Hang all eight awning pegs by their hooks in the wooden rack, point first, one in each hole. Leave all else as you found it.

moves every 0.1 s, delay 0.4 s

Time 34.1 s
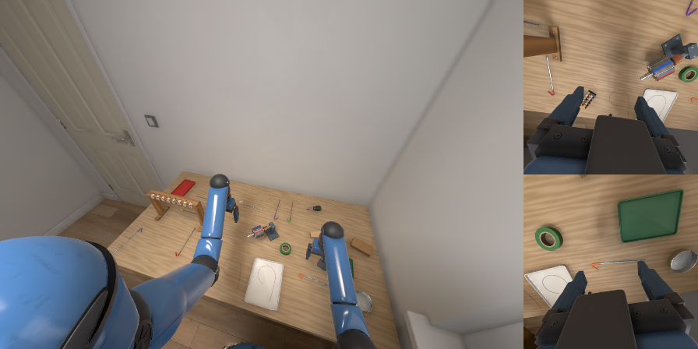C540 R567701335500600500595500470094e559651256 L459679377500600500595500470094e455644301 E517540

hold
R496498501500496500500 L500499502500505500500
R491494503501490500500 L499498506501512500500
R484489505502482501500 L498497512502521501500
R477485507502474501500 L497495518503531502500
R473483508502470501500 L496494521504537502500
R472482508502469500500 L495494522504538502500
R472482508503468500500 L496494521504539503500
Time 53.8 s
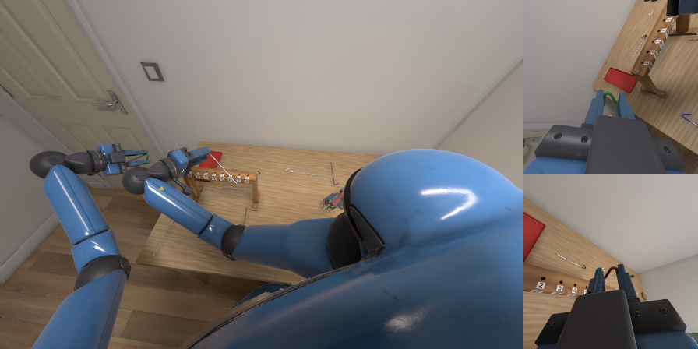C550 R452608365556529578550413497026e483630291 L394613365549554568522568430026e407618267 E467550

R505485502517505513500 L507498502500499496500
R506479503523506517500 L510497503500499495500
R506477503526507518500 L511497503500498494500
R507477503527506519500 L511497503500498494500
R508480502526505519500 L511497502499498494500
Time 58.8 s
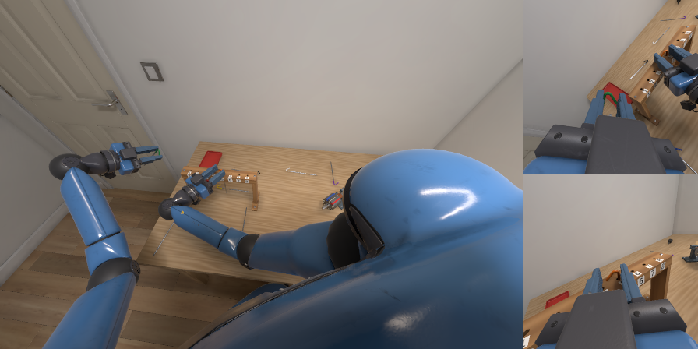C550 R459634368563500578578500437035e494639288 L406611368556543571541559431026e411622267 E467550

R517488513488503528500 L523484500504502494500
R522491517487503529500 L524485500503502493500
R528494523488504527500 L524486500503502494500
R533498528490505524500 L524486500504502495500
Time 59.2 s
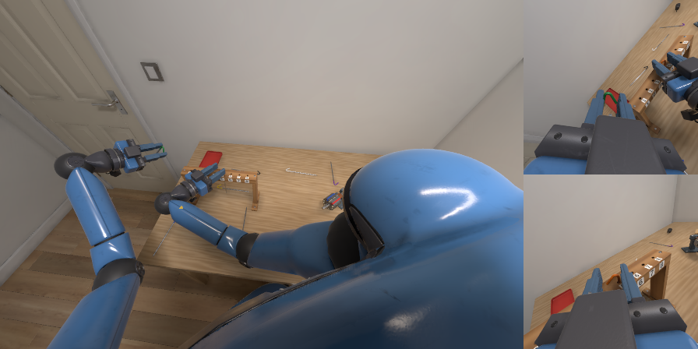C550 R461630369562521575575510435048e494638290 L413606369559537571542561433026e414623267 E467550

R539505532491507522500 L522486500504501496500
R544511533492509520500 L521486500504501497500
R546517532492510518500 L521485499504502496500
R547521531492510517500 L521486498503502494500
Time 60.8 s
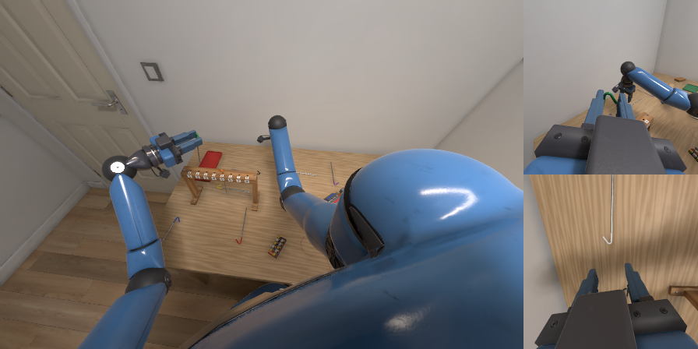C550 R532664412511599509493509401050e533628330 L451591366574505567565518426026e429632264 E467550

R504504502 L501502499498500497500
R501500500500501500500
hold
R500500500
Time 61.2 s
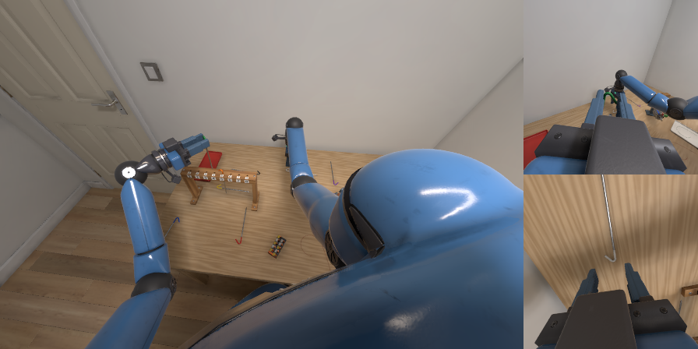C550 R540673414500600500479500402050e540623335 L455593365575501566566501425026e431635262 E467550

hold
hold
hold
hold
hold
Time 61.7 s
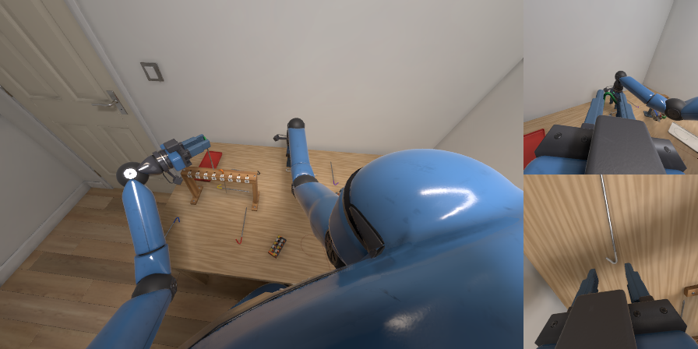C550 R541673415500600500478500402050e540623335 L455593365575500566566500425026e432635261 E467550

R499500500
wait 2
R500499500
hold
R500504500500499500500 L500501500
R501513499 L500504500
R501522498 L501506499
R501529498 L501507499
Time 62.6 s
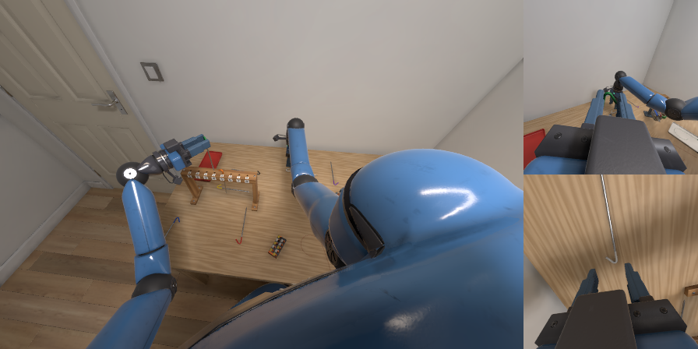C550 R540673415500600500478500402050e540623335 L455593365575500566566500425026e432635261 E467550

R501527499500499500500 L500507499
R501519500 L500506500
R500510500500500500500 L500504500
hold
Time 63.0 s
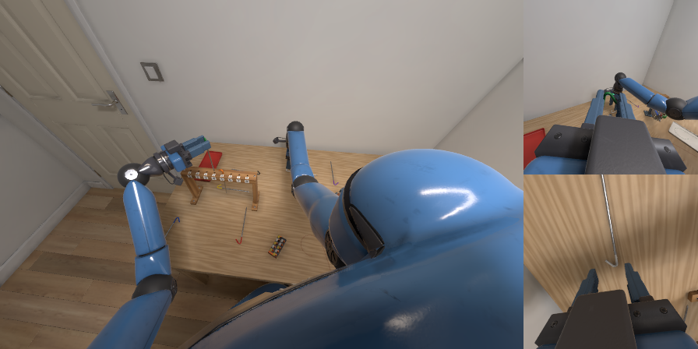C550 R541680414500600500479500402050e540623334 L455595365575500566566500425026e432636260 E467550

L500500499
hold
hold
R500500500500500500460 L500508500
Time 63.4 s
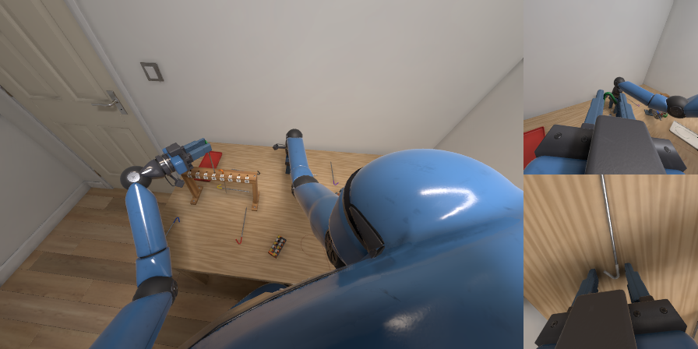C550 R541688414500600500480500402050e540623335 L455598365575500566566500425026e432636260 E467550

R500500500500500500460 L500519500
R500499500500500500460 L499531500
L499541500
R500500500500500500464 L499546500
L499546500
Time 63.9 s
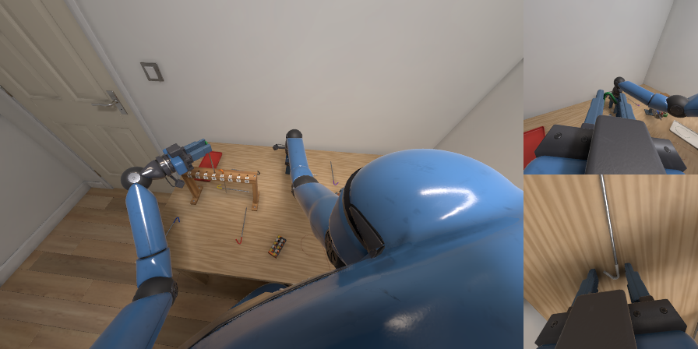C550 R541688414500600500480500402050e540623335 L455600365575500566566500425026e433637258 E467550

L500542499
L500537499
L500526500
L500516500500500500510
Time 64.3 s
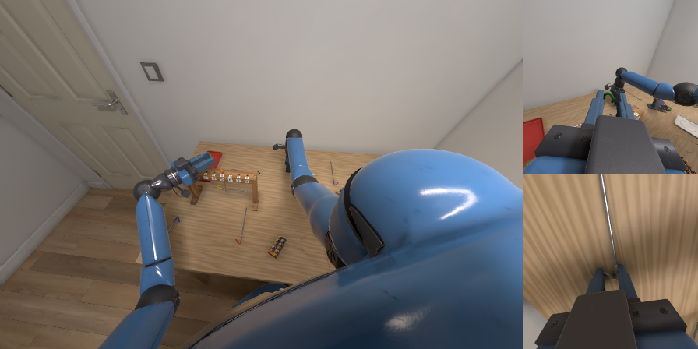C550 R541688414500600500480500402026e540623335 L455619365575500566566500425026e434641253 E467550

L500507500500500500509
L500502500
hold
hold
